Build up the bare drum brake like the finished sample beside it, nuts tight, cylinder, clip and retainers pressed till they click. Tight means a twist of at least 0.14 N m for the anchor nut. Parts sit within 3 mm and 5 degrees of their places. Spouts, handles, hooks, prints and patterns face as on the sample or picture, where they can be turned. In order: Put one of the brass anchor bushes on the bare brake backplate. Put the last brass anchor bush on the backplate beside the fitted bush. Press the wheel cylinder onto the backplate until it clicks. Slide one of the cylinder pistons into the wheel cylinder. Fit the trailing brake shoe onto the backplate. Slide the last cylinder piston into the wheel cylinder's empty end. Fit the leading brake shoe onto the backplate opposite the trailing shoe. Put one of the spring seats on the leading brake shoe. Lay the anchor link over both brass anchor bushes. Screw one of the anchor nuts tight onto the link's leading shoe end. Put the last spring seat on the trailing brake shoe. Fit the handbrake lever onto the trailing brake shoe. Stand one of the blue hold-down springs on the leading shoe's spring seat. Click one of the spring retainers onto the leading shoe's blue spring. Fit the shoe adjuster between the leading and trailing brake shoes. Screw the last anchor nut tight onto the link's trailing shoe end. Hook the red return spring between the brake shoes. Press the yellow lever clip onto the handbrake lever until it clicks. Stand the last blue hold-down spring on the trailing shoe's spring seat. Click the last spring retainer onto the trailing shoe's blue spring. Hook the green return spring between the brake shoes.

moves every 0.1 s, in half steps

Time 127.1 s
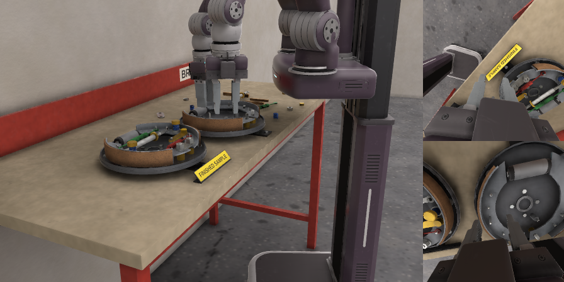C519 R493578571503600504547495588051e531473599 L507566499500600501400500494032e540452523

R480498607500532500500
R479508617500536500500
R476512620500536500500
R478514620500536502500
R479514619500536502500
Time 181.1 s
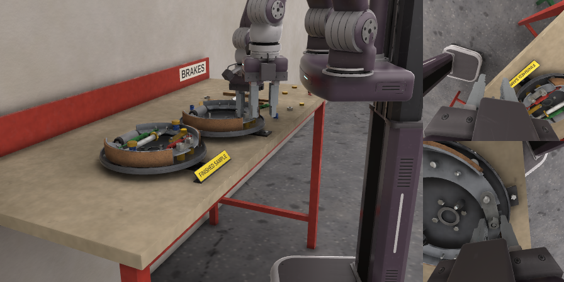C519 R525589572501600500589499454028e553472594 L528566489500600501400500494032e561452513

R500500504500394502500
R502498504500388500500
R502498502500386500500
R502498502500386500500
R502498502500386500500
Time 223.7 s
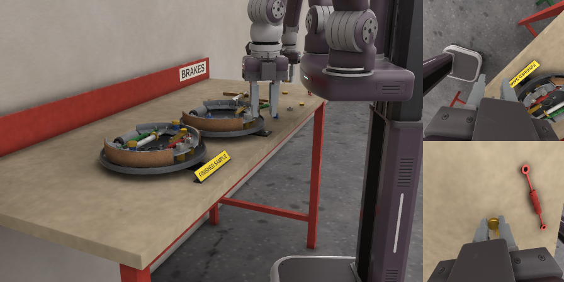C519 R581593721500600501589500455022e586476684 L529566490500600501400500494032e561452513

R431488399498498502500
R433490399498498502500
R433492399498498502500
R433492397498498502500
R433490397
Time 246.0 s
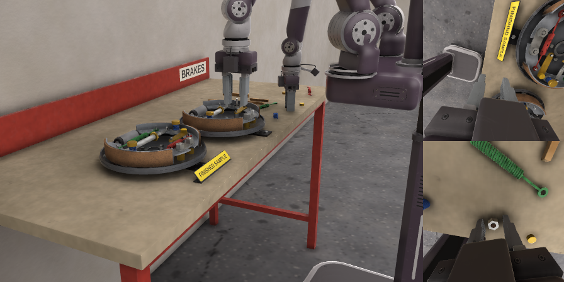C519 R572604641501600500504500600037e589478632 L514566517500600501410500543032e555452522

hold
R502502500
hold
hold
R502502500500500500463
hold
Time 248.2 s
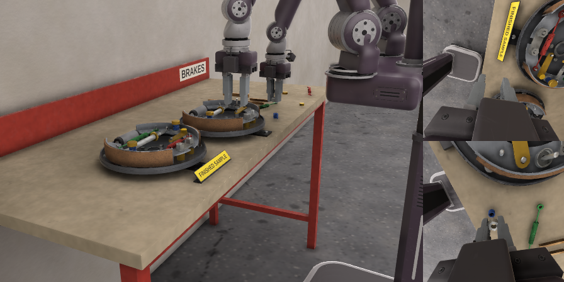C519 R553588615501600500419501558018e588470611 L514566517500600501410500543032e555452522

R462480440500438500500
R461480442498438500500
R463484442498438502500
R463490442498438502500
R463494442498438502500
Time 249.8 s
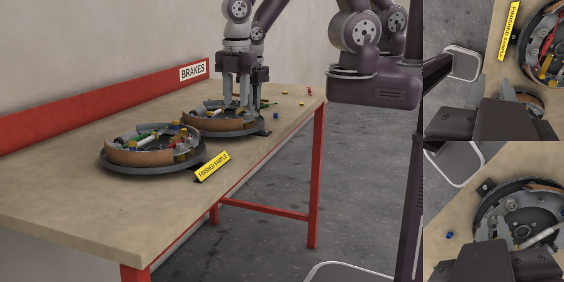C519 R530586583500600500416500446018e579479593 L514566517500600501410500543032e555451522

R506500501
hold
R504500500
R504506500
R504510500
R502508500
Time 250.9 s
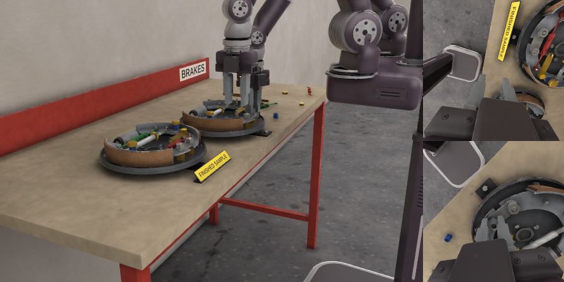C519 R531589583500600500416500446018e578481593 L515566517500600501410500543032e555451522

hold
hold
hold
hold
hold
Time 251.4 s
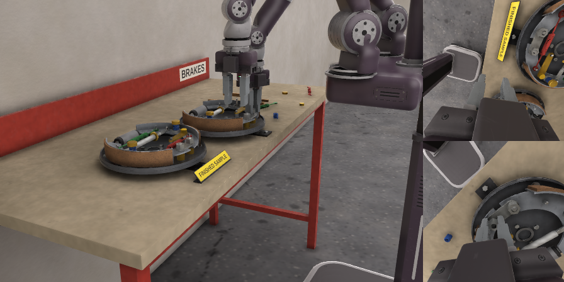C519 R531589583500600500416500446018e578481593 L514566517500600501410500543032e555452522

R504498500500548500500
R504498500500596500500
R504498500500610500500
R504498500498610500500
R502498500498610500500
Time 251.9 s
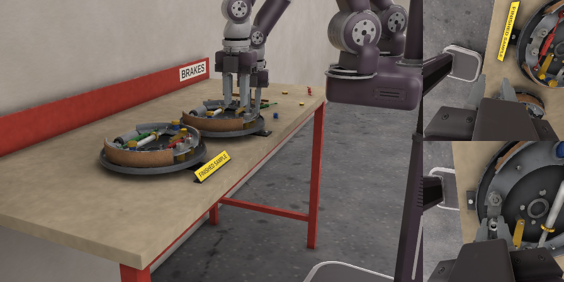C519 R531589583500600501405500532018e578481593 L514566517500600501410500543032e555451522

R502498500498612500500
R502500500498612500500
R502500500498610500500
R502500500498612500500
R502500500498612500500
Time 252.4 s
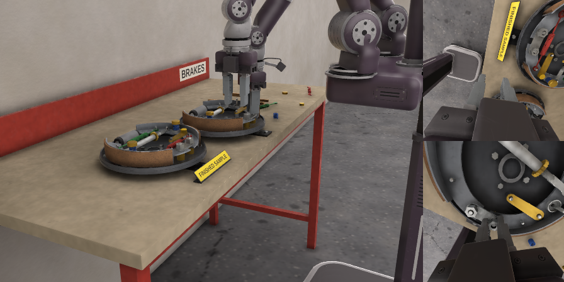C519 R531589583500600501483499598018e578481592 L514566517500600501410500543032e555451522

R502500502498612500500
R502500502498612500500
R502500502498610500500
R502500502498610500500
R502500502498612500500
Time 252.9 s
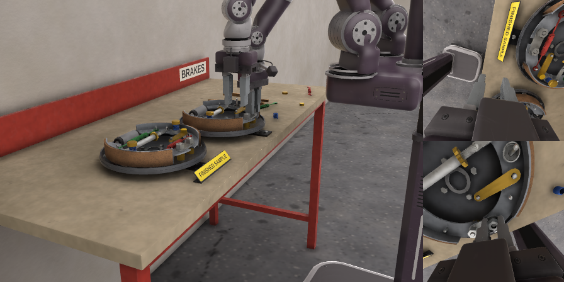C519 R531589583501600501578499563018e578481592 L514566517500600501410500543032e555451522

R502500502498612500500
R502500502498612500500
R502500502498612500500
R502500502498612500500
R504500502500610500500
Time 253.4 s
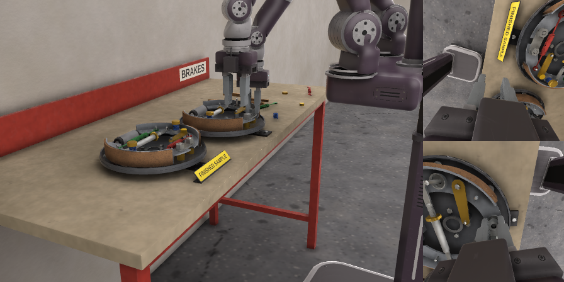C519 R531589583501600500592500461018e578481593 L514566517500600501410500543032e555451522

R504500502500610500500
R504500502500604500500
R504500502500564500500
R504500502500522500500
hold
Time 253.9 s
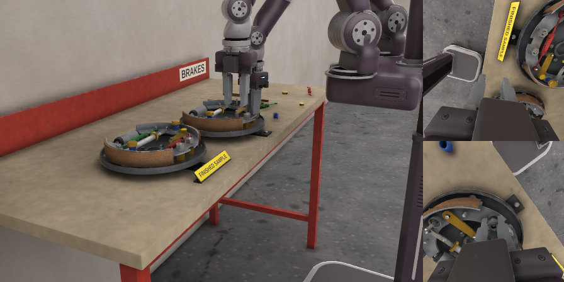C519 R531589583500600500553500415018e578481593 L514566517500600501410500543032e555451522

hold
R504500502500498500510
hold
hold
hold
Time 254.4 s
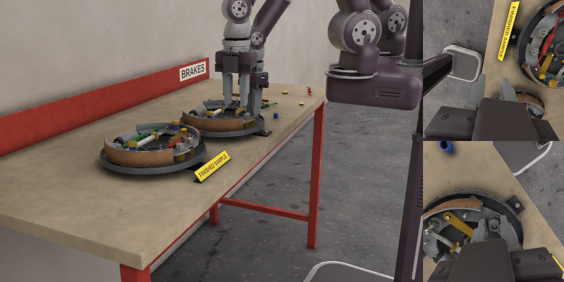C519 R531590583501600500553500416028e578481593 L514566517500600501410500543032e555451522

R502498498500492500500
R502498498500452500500
R502498500500408502500
R502498502500390502500
R502496502500388500500
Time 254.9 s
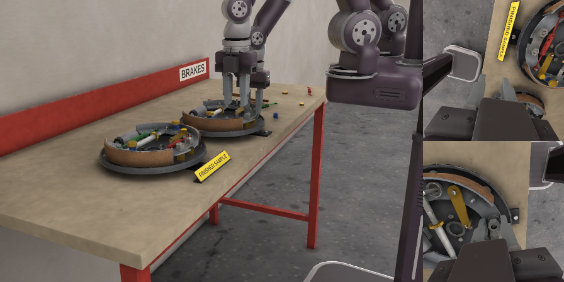C519 R531589583500600500595500469028e578481593 L514566517500600501410500543032e555451522

R502496500500388500500
R502498500500386500500
R504498500500386500500
R504498500500388500500
R502498500500386502500
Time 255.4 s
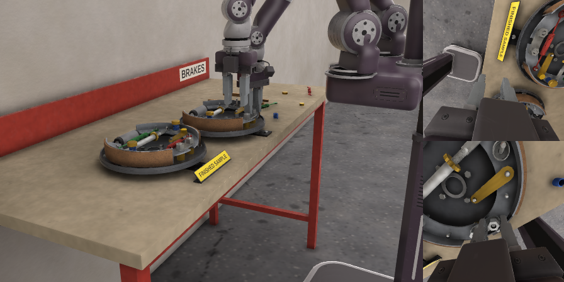C519 R531589583501600500579499561028e578481593 L514566517500600501410500543032e555451522

R502498500500386502500
R504498502500388500500
R502498502502388500500
R502498500502386500500
R504498500500386500500
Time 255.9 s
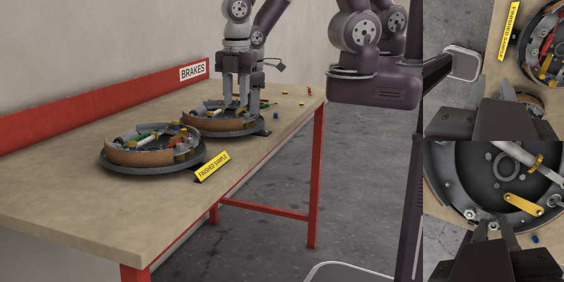C519 R531589583500600501471500596028e578481593 L514566517500600501410500543032e555451522

R504498500500386500500
R502498500500386502500
R502498500500388502500
R502496500500388500500
R502496500502386500500
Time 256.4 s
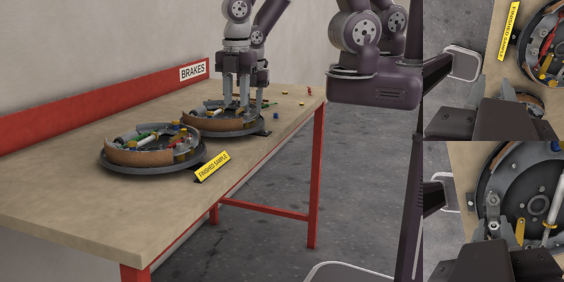C519 R531589583500600500402500518028e578481593 L514566517500600501410500543032e555451522

R502498502502386502500
R504498500500386500500
R504498500500388500500
R502498500500388502500
R502498500500394502486
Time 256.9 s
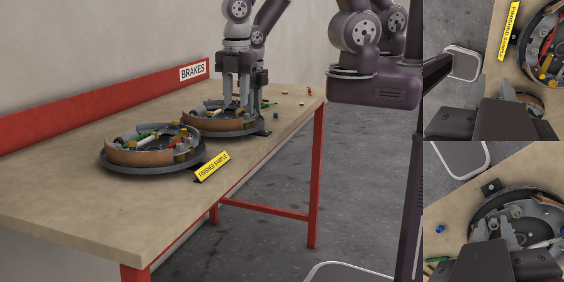C519 R531589583500600500438500422023e578481593 L514566517500600501410500543032e555451522

R502498500500434500500
hold
hold
R502498502500508500500
R502498502500548500500
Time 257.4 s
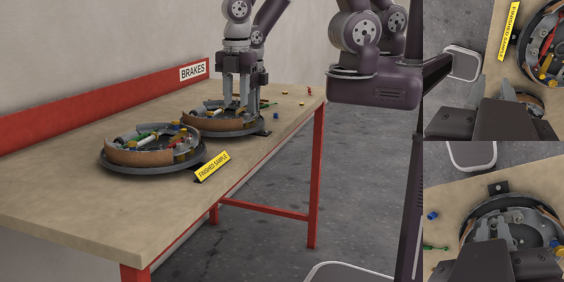C519 R531589583501600500447501415018e578481593 L514566517500600501410500543032e555451522

R502498502500592500500
R502498502500610500500
R502498502500612500500
R502498502500614500500
R502498502500614500500
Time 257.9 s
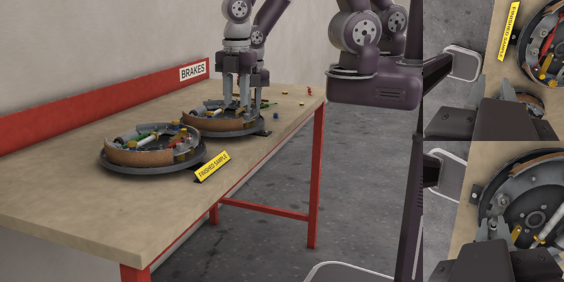C519 R531589583500600500400500504018e578481593 L514566517500600501410500543032e555451522

R504498502500614500500
R504498502500614500500
R502498502500614500500
R502498502500612500500
R502498502498612500500
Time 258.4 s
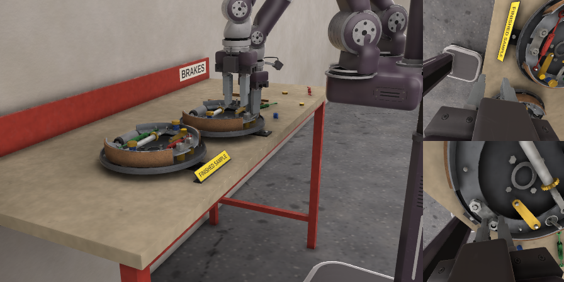C519 R531589583500600501457500590018e578481593 L514566517500600501410500543032e555451522

R502498502498614500500
R502498502500614500500
R502498502500614500500
R502498502500614500500
R502498502500614500500
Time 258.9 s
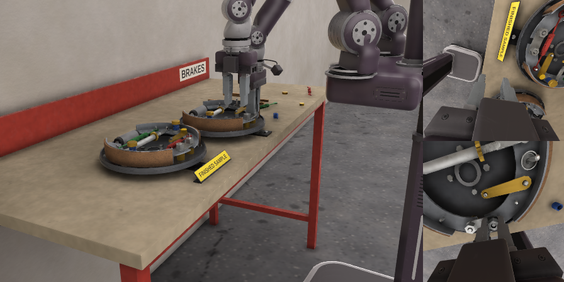C519 R531589583500600501560499580018e578481593 L514566517500600501410500543032e555451522

R502498502498614500500
R502498502498614500500
R502498502500612500500
R502498502500612500500
R502498502500614500500
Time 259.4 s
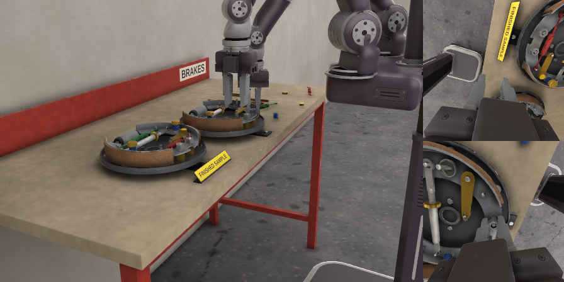C519 R531589583500600500599500483018e578481593 L514566517500600501410500543032e555451522

R504498502500614500500
R504498502500612500500
R504498502500604500500
R502498502500564500500
R502498502500522500500
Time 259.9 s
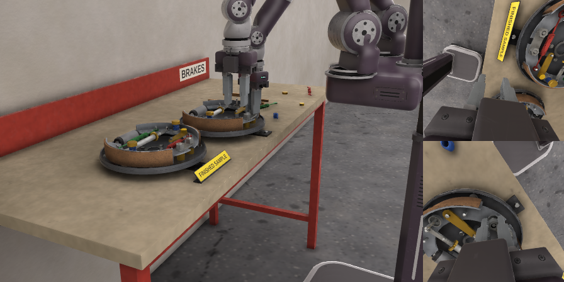C519 R531589583500600500554500416018e578481593 L514566517500600501410500543032e555451522

R502498502500504500500
hold
R504498502500498500510
hold
R502498500
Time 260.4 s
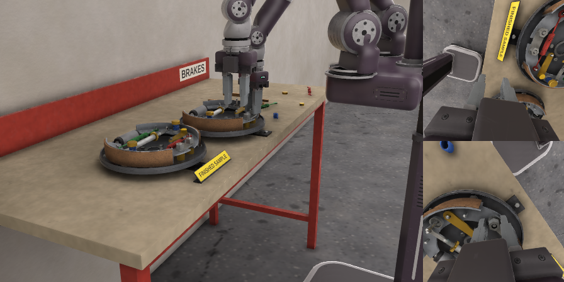C519 R531589583500600500554500416028e578481593 L514566517500600501410500543032e555451522

R502498498500500500500
R502498500500492500500
R502498500500452500500
R504498500500408500500
R504498500500390502500
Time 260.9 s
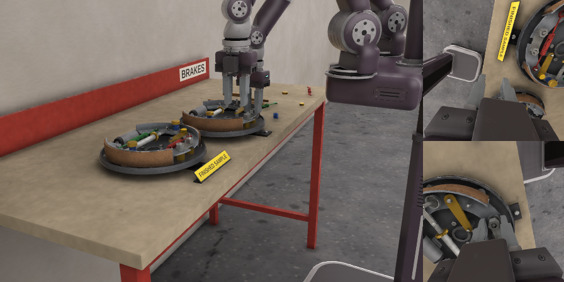C519 R531589583500600500586500450028e578481593 L514566517500600501410500543032e555451522

R502498500500388502500
R502498500500386500500
R502498500500386500500
R502498502500388500500
R504498502500386500500
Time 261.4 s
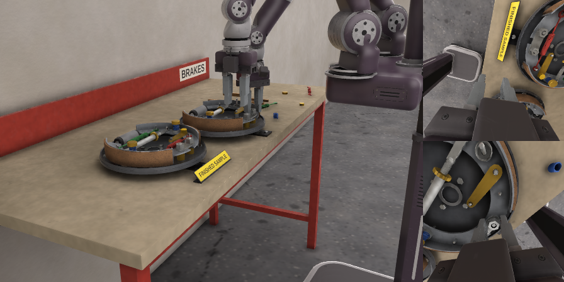C519 R531589583501600500585499553028e578481593 L514566517500600501410500543032e555451522

R504498500500386502500
R502498500500388502500
R502498500502388500500
R502498500502386500500
R502498500500386500500
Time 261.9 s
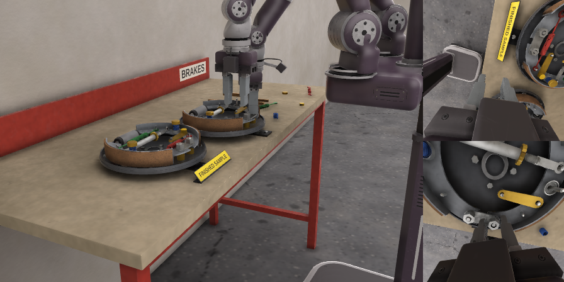C519 R531589583500600501492500600028e578481593 L514566517500600501410500543032e555451522

R502498502500388500500
R504498502500386500500
R504498500500386500500
R502498500500388502500
R502500500500388502500
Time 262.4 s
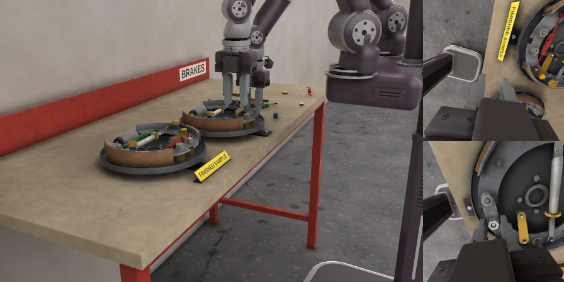C519 R531589583500600500408500539028e578481593 L514566517500600501410500543032e555451522

R504500500502386500500
R502498500502386500500
R502498500500386502500
R504498500500388502500
R504498502500388500500
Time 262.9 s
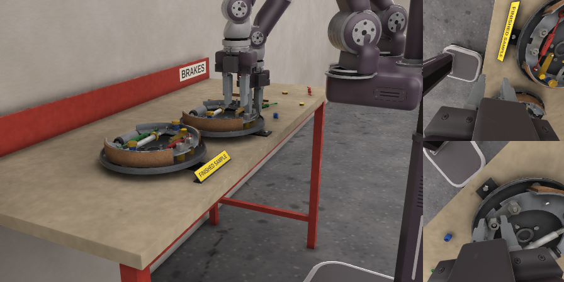C519 R531589583500600501423501436028e578481593 L514566517500600501410500543032e555451522

R502498500500394500486
R502498500500434500500
hold
hold
R504498500500508500500
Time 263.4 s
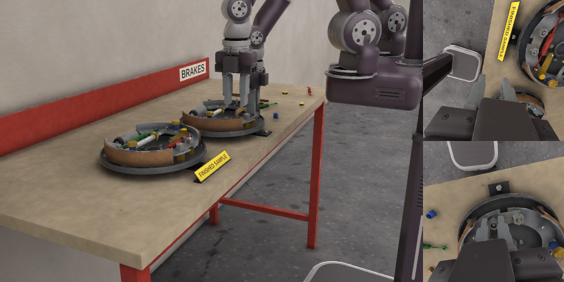C519 R531589583500600500453501412018e578481593 L514566517500600501410500543032e555451522

R504498500500548500500
R504498500500592500500
R504498500500610500500
R504498500500612500500
R504498500500614500500
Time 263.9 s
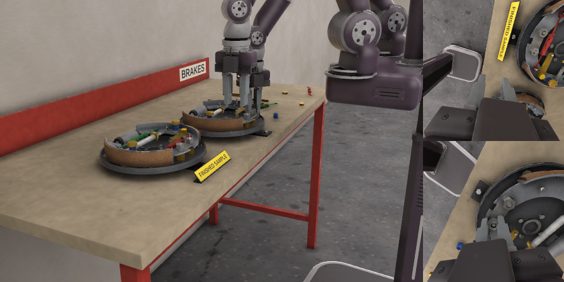C519 R531589583500600501402500482018e578481593 L514566517500600501410500543032e555451522

R502498500500614500500
R502498500498612500500
R502498500498614500500
R502498500500614500500
R502498500500614500500
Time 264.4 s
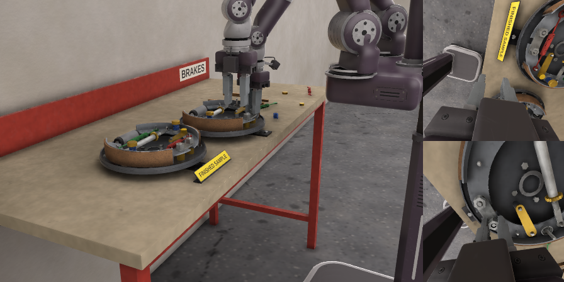C519 R531589583500600501439499579018e578481592 L514566517500600501410500543032e555451522

R502498500498614500500
R502498502498614500500
R502498502498612500500
R502498502498612500500
R502498502498614500500
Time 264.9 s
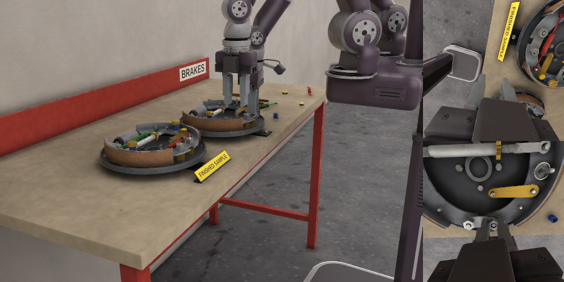C519 R531589583501600501541499591018e578481593 L514566517500600501410500543032e555452522

R502498502500614500500
R502498502500614500500
R502498502500614500500
R502498502500614500500
R502498502500612500500
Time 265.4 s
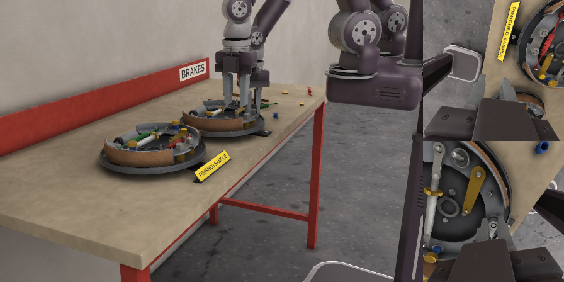C519 R531589583501600500600499505018e578481593 L514566517500600501410500543032e555451522

R502498502500612500500
R504498502500614500500
R504498502500614500500
R504498502500606500500
R504498502500564500500
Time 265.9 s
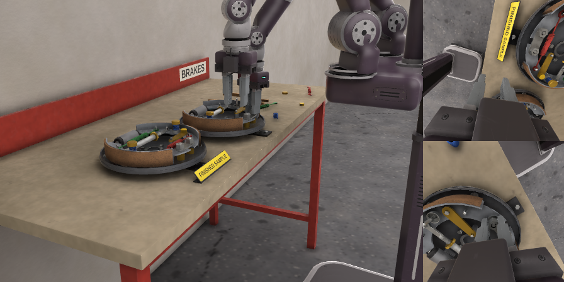C519 R531589583500600500557500418018e578481593 L514566517500600501410500543032e555451522

R504498502500522500500
hold
hold
R504498502500498500510
hold
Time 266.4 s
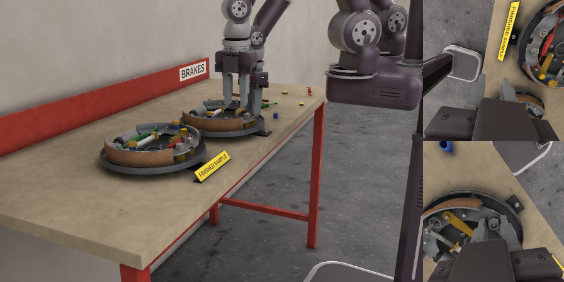C519 R531589583500600501554500416028e578481593 L514566517500600501410500543032e555451522

hold
hold
R502498498500492500500
R502498500500452500500
R502498500500408502500
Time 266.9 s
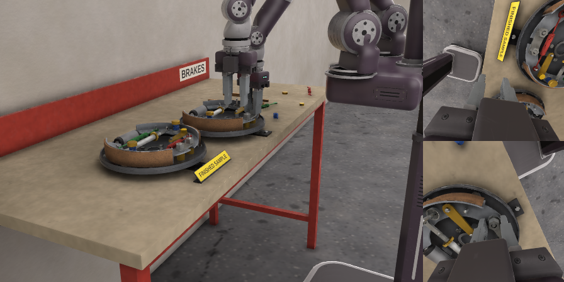C519 R531589583500600501574500432028e578481593 L514566517500600501410500543032e555452522

R502498500500390502500
R504498500500388500500
R502498500500386500500
R502498500500386500500
R502498502500388500500
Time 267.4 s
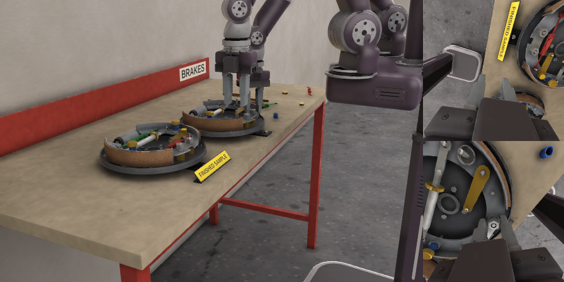C519 R531589583500600500594499534028e578481593 L514566517500600501410500543032e555451522

R502498502500388500500
R504498500500386502500
R504500500500386502500
R502498500502386500500
R502498500502386500500
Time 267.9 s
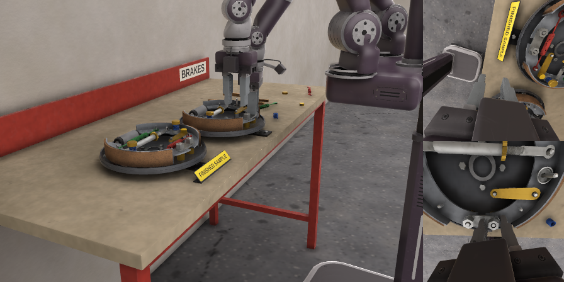C519 R531589583500600501513499599028e578481593 L514566517500600501410500543032e555451522

R502498500500388500500
R502498500500388500500
R504498500500386500500
R504498500500386500500
R502498502500388502500
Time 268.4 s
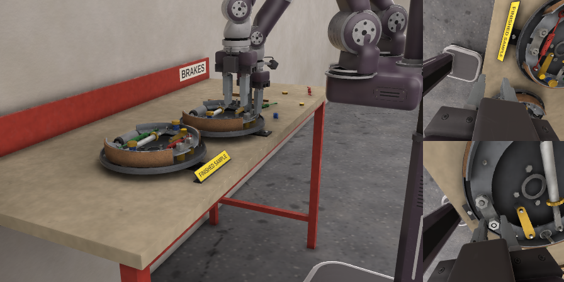C519 R531589583501600500418500558028e578481593 L514566517500600501410500543032e555451522

R502498502500388502500
R504498500502386500500
R502498500502386500500
R502498500500388502500
R502498500500388502500
